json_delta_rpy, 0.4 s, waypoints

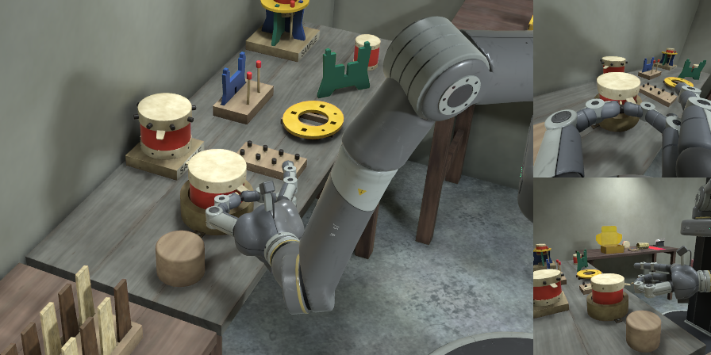R 613 105 99, 66 -74 -12, -75 -66 1, 3, tips 0 -15 156, 30 95 176, 0 11 159, -30 95 177. Camera 208 1260 1021, 24 -78 -58, -95 -32 3

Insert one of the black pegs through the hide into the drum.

{"arm": {"position": {"x": 4.7, "y": -5.3, "z": 0.0}, "rotation": {"roll": -0.6, "pitch": -0.4, "yaw": 0.0}, "grip": 0.00, "thumb": {"thumb_x": 0.0, "thumb_y": 10.3, "thumb_z": -5.4}, "index": {"index_x": 0.0, "index_y": -0.1, "index_z": 0.1}, "middle": {"middle_x": 0.0, "middle_y": -18.8, "middle_z": -11.2}, "ring": {"ring_x": 0.0, "ring_y": -0.1, "ring_z": 0.1}}}
